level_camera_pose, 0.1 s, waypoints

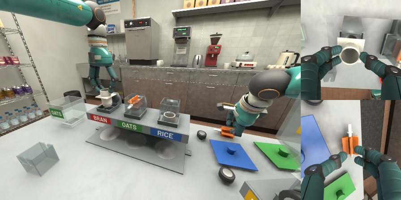R 333 271 360, 20 87 45, 35 -50 79, 12, tips 0 -15 146, 12 14 146, -12 14 146. L -178 124 410, 0 100 1, 94 1 -33, 31, tips 0 24 145, 12 -24 146, -12 -25 146. Base. Head 0 23. Camera 341, 0 39 92, 100 0 0
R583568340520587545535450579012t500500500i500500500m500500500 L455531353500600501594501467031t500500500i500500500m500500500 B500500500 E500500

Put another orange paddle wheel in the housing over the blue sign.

R584574343520587545535450579004t500505500i500496500m500496500 L455542353499600501594501466017t500485495i500511497m500512496 E499502
